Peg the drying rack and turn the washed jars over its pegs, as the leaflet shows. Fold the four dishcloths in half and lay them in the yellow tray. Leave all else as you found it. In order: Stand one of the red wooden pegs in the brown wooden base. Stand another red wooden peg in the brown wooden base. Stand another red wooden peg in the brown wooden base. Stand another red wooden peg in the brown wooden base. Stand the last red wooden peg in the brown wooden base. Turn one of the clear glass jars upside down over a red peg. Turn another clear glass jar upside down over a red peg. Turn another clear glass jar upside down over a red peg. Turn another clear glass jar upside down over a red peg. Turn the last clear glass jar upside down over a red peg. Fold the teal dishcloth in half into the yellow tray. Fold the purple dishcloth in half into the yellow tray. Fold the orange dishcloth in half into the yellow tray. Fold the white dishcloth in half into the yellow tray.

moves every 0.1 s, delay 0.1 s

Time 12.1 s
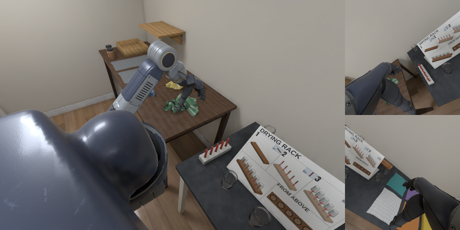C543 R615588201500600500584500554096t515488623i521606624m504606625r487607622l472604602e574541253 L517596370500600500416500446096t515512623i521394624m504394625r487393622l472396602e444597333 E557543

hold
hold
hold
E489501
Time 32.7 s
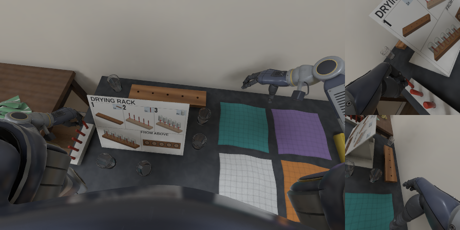C564 R587637342500600500424500565096t515488623i521606624m504606625r487607622l472604602e617592251 L384676321500600500442500418000t516448619i523452624m506453621r490459557l478459551e421625250 E506564

L494498495t501491496i496509496m499506498r499499499
L496496497t502487493i496511495m499508496r500499499
L498496498t503485491i495513494m500509495r500499500
Lt504482489i495513493m501510494
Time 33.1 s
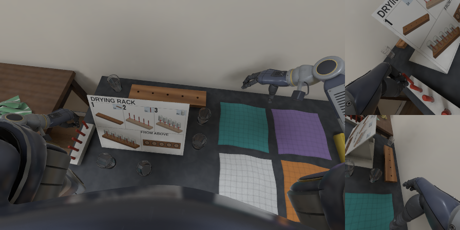C564 R587637342500600500424500565096t515488623i521606624m504606625r487607622l472604602e617592251 L381675320500600501442500418000t515447619i524453624m504453622r490458556l478458550e419625250 E506564

Lt503491495i495507496m501503498r500499498l500499499
Lt501495498i497504497m501500500
Lt500502502i500497500m500501499
Lt499520507i502478505m500505487r500501501
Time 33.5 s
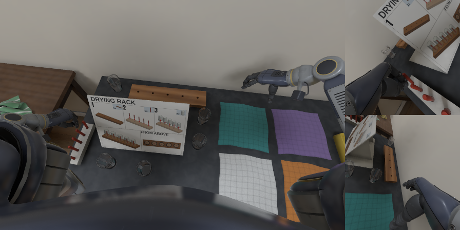C564 R587637342500600500424500565096t515488623i521606624m504606625r487607622l472604602e617592251 L381674320500600500442500418000t515444618i523454623m505459619r490457554l478457549e419625249 E506564

Lt496544509i499456505m500504469r500501503l501502502
Lt497557507i495452502m500499460r500502508l501503506
Lt495550502i494465497m500493469r500503508l501503508
Lt500529496i496479495r500502507l500501505
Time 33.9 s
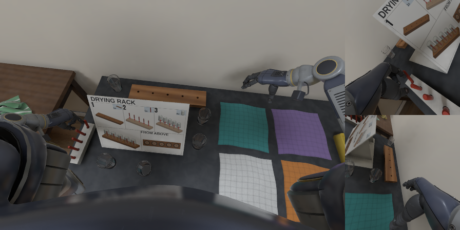C564 R587637342500600500424500565096t515488623i521606624m504606625r487607622l472604602e617592251 L381674319500600500442500418026t514480627i523416629m505462588r490458558l478459552e419625250 E506564

Lt502517496i498486495r500500504
Li497490496r500500502l500500502
Li496495498m501500500r500500502
Li498501501
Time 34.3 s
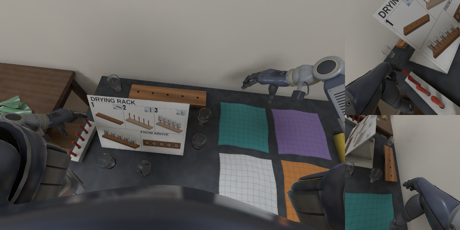C564 R587637342500600500424500565096t515488623i521606624m504606625r487607622l472604602e617592251 L381674320500600500442500418072t514511623i518392623m505456574r490460565l478460557e419625249 E506564

Lt501500501i499504502m501501500l501500501
hold
hold
L500495499
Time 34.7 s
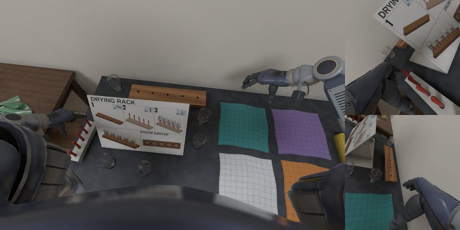C564 R587637342500600500424500565096t515488623i521606624m504606625r487607622l472604602e617592251 L381674320500600500442500418072t515513623i515394624m506456574r490460566l479460559e419625249 E506564

L500490499
L499483499
L500477498t500497501i500505502
L500478494500498500500t500489502i500515502
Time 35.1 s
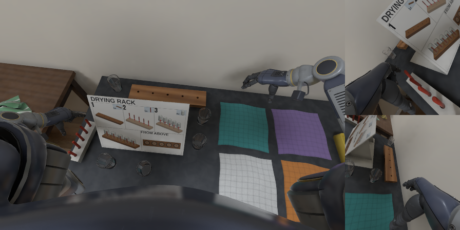C564 R587637342500600500424500565096t515488623i521606624m504606625r487607622l472604602e617592251 L381670320500600500442500419071t515512623i515394624m506457574r490460566l479460559e419624249 E506564

L501482490500496500500t500487501i500515501e510504501
L501487489501494501500t500488500i500511500e517506503
L501493491501491501500t500491499i500510499e519507503
L501497491500489501500t500489500i500512500e521507503
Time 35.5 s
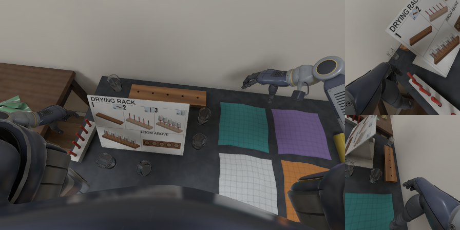C564 R587637342500600500424500565096t515488623i521606624m504606625r487607622l472604602e617592251 L382662316499600501447501415050t515498625i515411625m506457574r490460566l479460559e423626250 E506564

L502498489500489501500t500487500i500512500e522506503
L502498488501490502500t500488500i500512500
L501499487501490502500t500490500i500511500
L501499486500489501500t500491500i500505500
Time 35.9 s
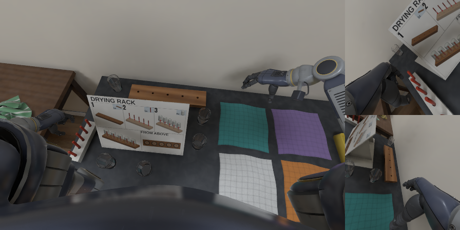C564 R587637342500600500424500565096t515488623i521606624m504606625r487607622l472604602e617592251 L382661313497600502460500408031t515486625i515424625m506457574r490460566l479460559e433629250 E506564

L501499486500489501500t500501500
L501499487501489501500t501491498i501512497m500500499r500500498l500500499
L501498487501489502500t500496500i500502500m500499500r499500500l500501500
L502498487500490502500
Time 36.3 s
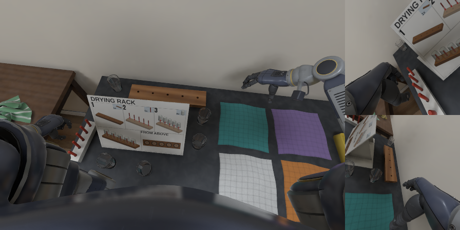C564 R587637342500600500424500565096t515488623i521606624m504606625r487607622l472604602e617592251 L383661306495600502478501402018t515478624i516434625m506457574r490460566l479460559e442630250 E506564

L501499487500490501500t500492499i500506499m500500499r500500499
L501499487501489501500t500499500i500498500m500501500r500499500
L501499487501489501500t500501500m500500501
L501499486501490501500
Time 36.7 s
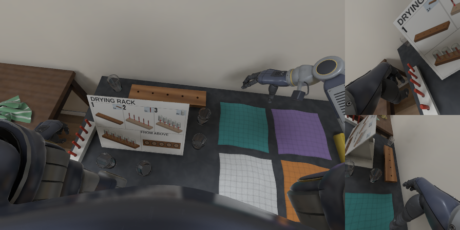C564 R587637342500600500424500565096t515488623i521606624m504606625r487607622l472604602e617592251 L383660301492600502494501400007t515470624i516438624m507457573r490460565l479461559e451630250 E506564

L502499487500490502500
L501499488500489502500e518498496
L501499488501489501500
L501500489501490501500
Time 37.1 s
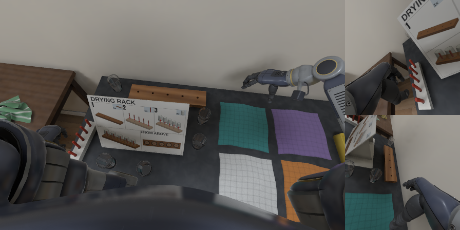C564 R587637342500600500424500565096t515488623i521606624m504606625r487607622l472604602e617592251 L384659295489599501511502401014t515473624i516433625m507456575r490460566l479461559e459629250 E506564

L500500490500489502500
L500501493500489501500
L500502494501490501500
L499508491501493501500
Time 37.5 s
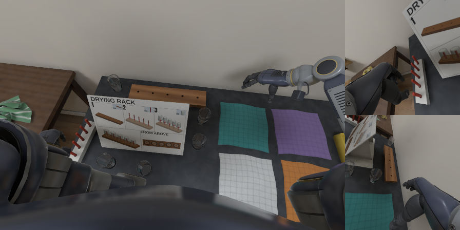C564 R587637342500600500424500565096t515488623i521606624m504606625r487607622l472604602e617592251 L384659292487599500527503404014t515473624i516433625m507456575r490460566l479461559e466628249 E506564

L498514488
L498517490500499500500
L498515495
L498509498
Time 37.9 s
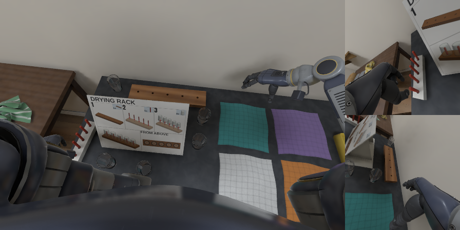C564 R587637342500600500424500565096t515488623i521606624m504606625r487607622l472604602e617592251 L384664288486599500533505406014t515473624i516433625m507456575r490460566l479461559e470627249 E506564

hold
hold
L499501499499500498500
L499502500498500495500
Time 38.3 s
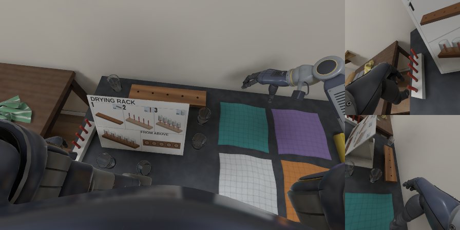C564 R587637342500600500424500565096t515488623i521606624m504606625r487607622l472604602e617592251 L384667287486599500534504406014t515473624i516433625m507456575r490460566l479461559e470627249 E506564

L498503500496500491500
L497504499494500489500
L497504500494500487500
L497505501494499486500
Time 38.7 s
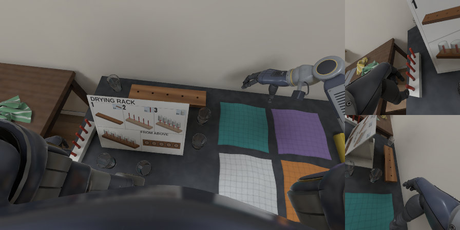C564 R587637342500600500424500565096t515488623i521606624m504606625r487607622l472604602e617592251 L384668287498600494534495406014t515473624i516433625m507456575r490460566l479461559e463628249 E506564

L497505500493499485500
L497505500493500485500
L497505500493500485500
L498506500493499485500
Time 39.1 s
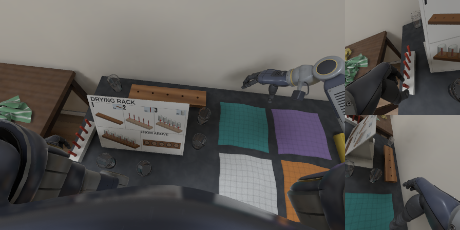C564 R587637342500600500424500565096t515488623i521606624m504606625r487607622l472604602e617592251 L384671288521596484531478408014t515473624i516433625m507456575r490460566l479461559e450630251 E506564

L498506500493499486500
L497505500493500486500
L497505500494500485500
L498506499494499486500
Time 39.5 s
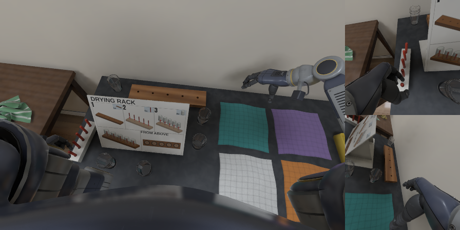C564 R587637342500600500424500565096t515488623i521606624m504606625r487607622l472604602e617592251 L384673287542587474525461411014t515473624i516433625m507456575r490460566l479461559e437629253 E506564

L498505499494499487500
L499504500494500488500
L499504500496500491500
L499503499497500494500
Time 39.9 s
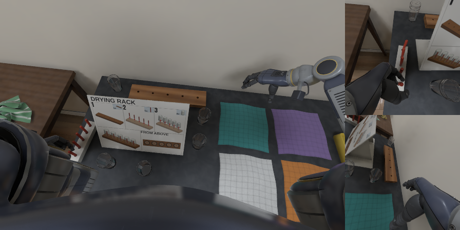C564 R587637342500600500424500565096t515488623i521606624m504606625r487607622l472604602e617592251 L384675287559573467516449416014t515473624i516433625m507456575r490460566l479461559e426627256 E506564

hold
hold
hold
hold
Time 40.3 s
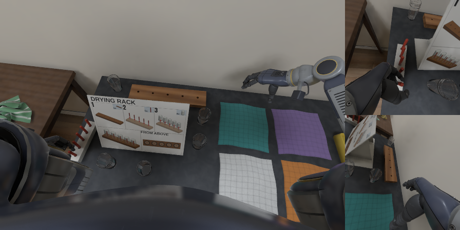C564 R587637342500600500424500565096t515488623i521606624m504606625r487607622l472604602e617592251 L384675287563569465513446417014t515473624i516433625m507456575r490460566l479461559e423626256 E506564

hold
L500501499
hold
hold
hold
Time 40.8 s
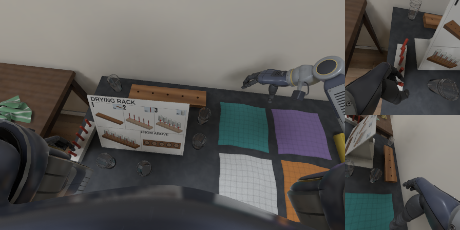C564 R587637342500600500424500565096t515488623i521606624m504606625r487607622l472604602e617592251 L384676287563569465513446417014t515473624i516433625m507456575r490460566l479461559e424626256 E506564

Lt500496500i500503500
hold
Lt500496500i500504500
Lt500496500i500504500
Li500504500
Lt500497500i500504500
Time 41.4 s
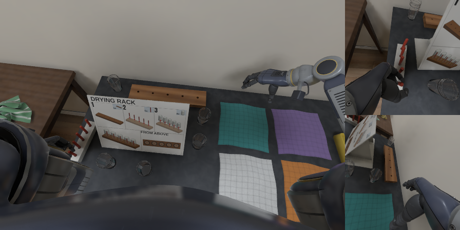C564 R587637342500600500424500565096t515488623i521606624m504606625r487607622l472604602e617592251 L384676287563569465513446417007t515468624i516437625m507456575r490460566l479461559e424626256 E506564

Lt500497500i500504500
Lt499497500i500504500
Lt499496500i500504500
Lt500496500i501504500
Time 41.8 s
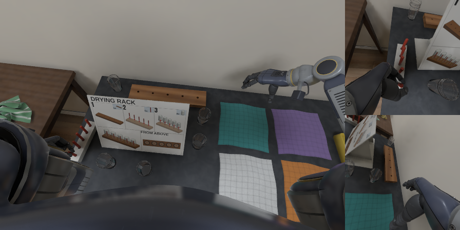C564 R587637342500600500424500565096t515488623i521606624m504606625r487607622l472604602e617592251 L384676287563569465513446417001t515465624i516441625m507456575r490460566l479461559e424626256 E506564

Lt500496500i500505500
Lt500496500i500505500
Lt500496500i500504500
Li501504499m500500499
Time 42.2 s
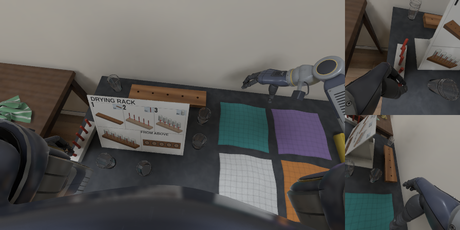C564 R587637342500600500424500565096t515488623i521606624m504606625r487607622l472604602e617592251 L384676287563569465513446417000t515460624i516446626m507456575r490460566l479461559e424626256 E506564

Lt501492497i502509497m500500497r500500498l500499499
Lt501488496i502512496r500500497l501500497
Lt500494499i500502499m500500497r500500497l501500497
Lt501495499i499500500l500500499
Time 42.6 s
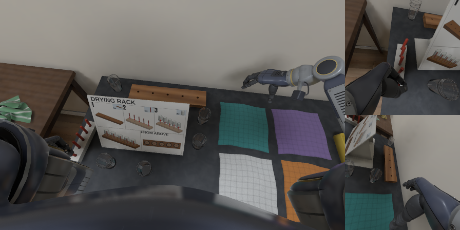C564 R587637342500600500424500565096t515488623i521606624m504606625r487607622l472604602e617592251 L384676287563569465513446417000t515460625i517450625m507456573r490459565l479461559e424626256 E506564

Lt501496499i500499500m500501500r500500501l500500501
Lm500501502r500500502l500500502
Lt501494498i501504499m500500501r500500501
Lt500497499i501500500m500500501
Lt500496499i500501500m500500501r500500501
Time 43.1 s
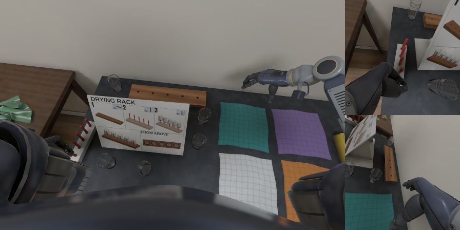C564 R587637342500600500424500565096t515488623i521606624m504606625r487607622l472604602e617592251 L384676287563569465513446417000t514460625i517449625m507457572r490460564l479461558e424626256 E506564

Lt500494498i500503499r500499500
Lt501494498m500500499r500500499l500500499
Lt501494498i501505498m500500498r500500498
L500498499i501504498r500500498
L500490499t501502499i500498500m499500500r500500499
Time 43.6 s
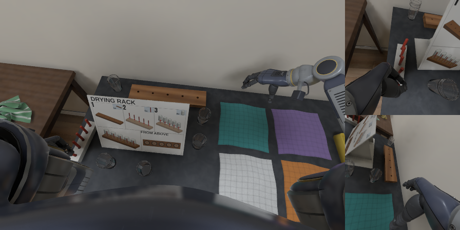C564 R587637342500600500424500565096t515488623i521606624m504606625r487607622l472604602e617592251 L384676287563569465513446417000t514459624i517448626m507457572r490460564l478461558e424626256 E506564

L500483499t501511500i499489501m500500502r500500502l501500501
L499480500502500502500t500516500i498485500m500500503l501500502
L498482500504500506500r500500502
L499488499506500509500r500500501l500500501
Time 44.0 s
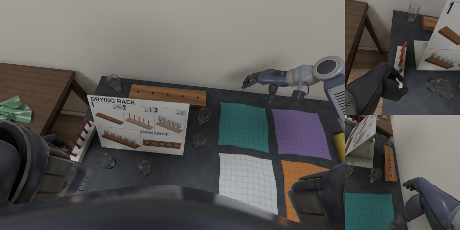C564 R587637342500600500424500565096t515488623i521606624m504606625r487607622l472604602e617592251 L384670287562571465514447416005t515468624i516439626m506457573r490460565l479461558e424626256 E506564

L500494498507501512500t500502500r500500501
L500497498508501513500
L500498498508501513500
L500498498508501513500
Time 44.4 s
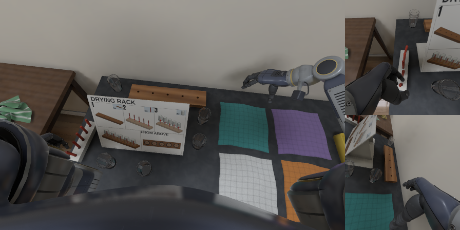C564 R587637342500600500424500565096t515488623i521606624m504606625r487607622l472604602e617592251 L383667287548583473522459411015t515475624i515432626m506457574r490460566l479461559e432628254 E506564

L500498498508501513500
L500498498508501513500
L500499499509501514500
L500499499509501514500
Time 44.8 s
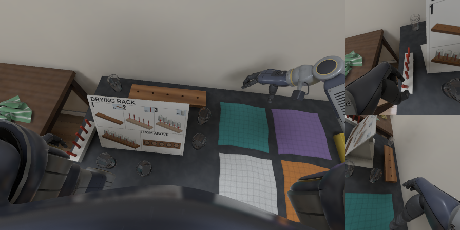C564 R587637342500600500424500565096t515488623i521606624m504606625r487607622l472604602e617592251 L382666287529594483527475407015t515475624i515432626m506457574r490460566l479461559e442630252 E506564

L499499498508501513500
L499500497507501512500
L500500498506501510500
L499500499505500508500
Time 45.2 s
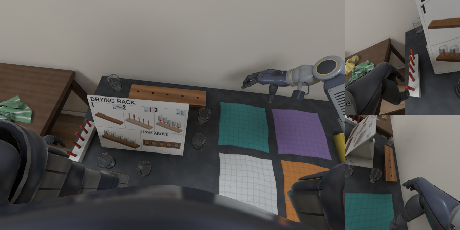C564 R587637342500600500424500565096t515488623i521606624m504606625r487607622l472604602e617592251 L381666287509599495529492405015t515475624i515432626m506457574r490460566l479461559e453630250 E506564

L499500499503500505500
hold
hold
L499503499
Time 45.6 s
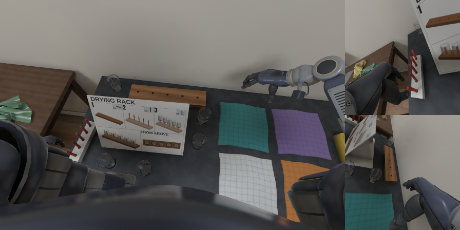C564 R587637342500600500424500565096t515488623i521606624m504606625r487607622l472604602e617592251 L380666288501600500529499404015t515475624i515432626m506457574r490460566l479461559e457630250 E506564

L499506499501500500500
L499508499
L499509499
L499511499
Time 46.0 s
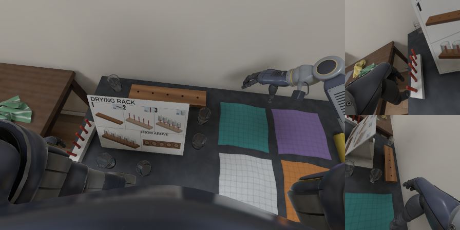C564 R587637342500600500424500565096t515488623i521606624m504606625r487607622l472604602e617592251 L380668288501600500529500404015t515475624i515432626m506457574r490460566l479461559e458629250 E506564

L499512498500500501500
L499512498
L499511499
L499508499
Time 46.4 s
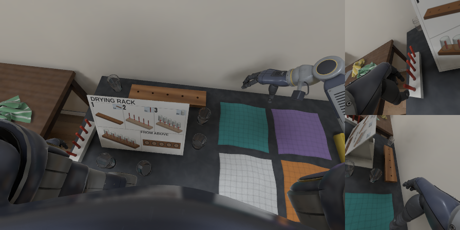C564 R587637342500600500424500565096t515488623i521606624m504606625r487607622l472604602e617592251 L380673287500600500529500404015t515475624i515432626m506457574r490460566l479461559e459629250 E506564

L499505499
L499503499
hold
hold
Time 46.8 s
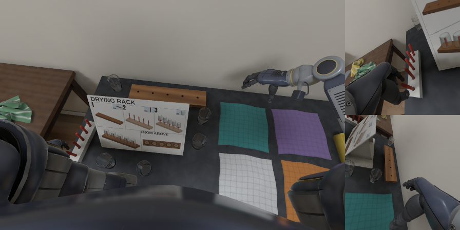C564 R587637342500600500424500565096t515488623i521606624m504606625r487607622l472604602e617592251 L380676287500600500529500404015t515475624i515432626m506457574r490460566l479461559e459629250 E506564

hold
Lt500495500i500505500
hold
Lt500495500i500505500
Lt500496500i500505500
Lt500496500i500505500
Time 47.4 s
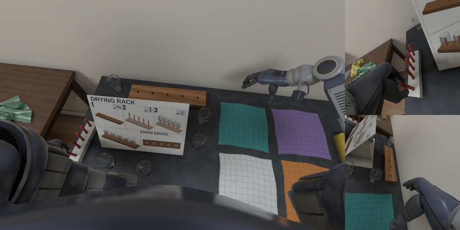C564 R587637342500600500424500565096t515488623i521606624m504606625r487607622l472604602e617592251 L380676287500600500529500404008t515470624i515437626m506457574r490460566l479461559e459629250 E506564

Lt500496500i501505500
Lt500496500i501505500
Lt500499500i500503500
Lt501496499i501505498m500500499r500500499
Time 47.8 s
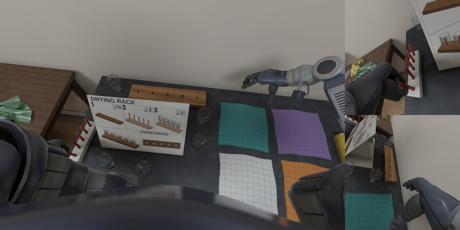C564 R587637342500600500424500565096t515488623i521606624m504606625r487607622l472604602e617592251 L380676287500600500529500404002t515466625i516442626m506457574r490460566l479461559e459629250 E506564

Lt501491497i501509496m500500497r500500497l500500498
Lt501490497i502510496l501500497
Lt501489497i502511497m500500497r500500497
Lt501490497m500500497r500500497l501499497
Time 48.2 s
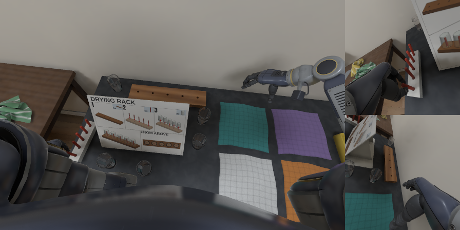C564 R587637342500600500424500565096t515488623i521606624m504606625r487607622l472604602e617592251 L380676287500600500529500404001t515465624i516443625m506457572r490460564l479461558e459629250 E506564

Lm500500497r500500497
Lm500500497r500500497l500500498
L499498499m500500497r500500497l500500498
L499496499
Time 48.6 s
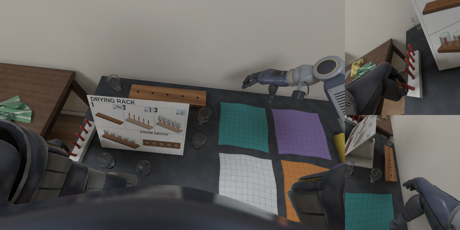C564 R587637342500600500424500565096t515488623i521606624m504606625r487607622l472604602e617592251 L380676287500600500529500404000t515465624i517443626m506457568r490460560l479460554e459629250 E506564

L500491499m500500497r500499498l500499498
L500484499
L500481499
L499481499m500499498r499499499l500499499
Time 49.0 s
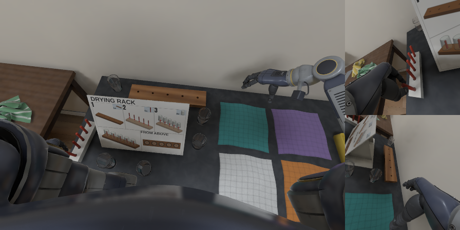C564 R587637342500600500424500565096t515488623i521606624m504606625r487607622l472604602e617592251 L380672287500600500529500404000t515465624i517443626m506456565r490459558l479460552e459629250 E506564

L499476500
L499468500
L499461499r500499499
L499456499
